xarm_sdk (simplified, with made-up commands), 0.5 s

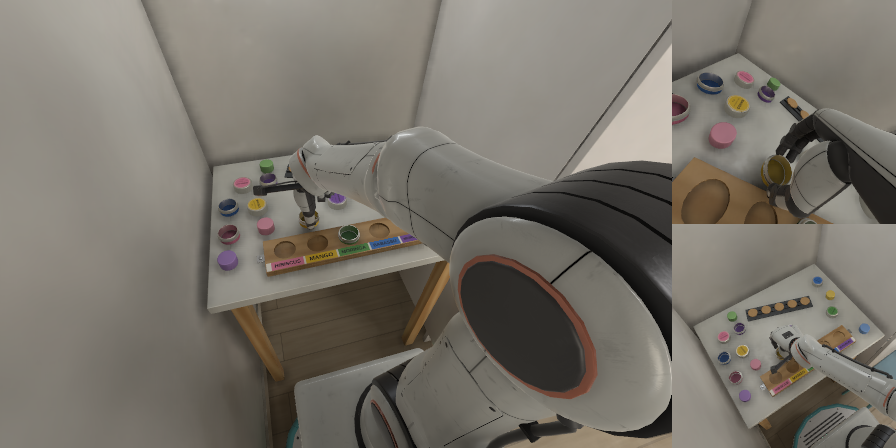R 556 72 61, 0 0 -100, 100 -9 0, 48, tips 21 33 176, 34 102 178, 9 102 178, -14 59 81, -31 59 73. Camera 17 137 622, 65 -17 -74, -25 -97 0
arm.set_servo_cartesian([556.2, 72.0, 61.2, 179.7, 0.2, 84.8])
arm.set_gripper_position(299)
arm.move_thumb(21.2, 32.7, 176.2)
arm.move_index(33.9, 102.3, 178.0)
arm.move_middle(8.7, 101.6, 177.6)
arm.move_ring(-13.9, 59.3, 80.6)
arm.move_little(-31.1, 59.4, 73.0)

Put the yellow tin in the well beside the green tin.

arm.set_servo_cartesian([483.9, 62.8, 60.7, 180.4, -0.2, 87.6])
arm.set_gripper_position(206)
arm.move_thumb(22.1, 41.5, 175.0)
arm.move_index(33.5, 97.1, 177.3)
arm.move_middle(8.6, 98.6, 176.9)
arm.move_ring(-14.4, 60.3, 79.9)
arm.move_little(-30.7, 59.5, 72.1)
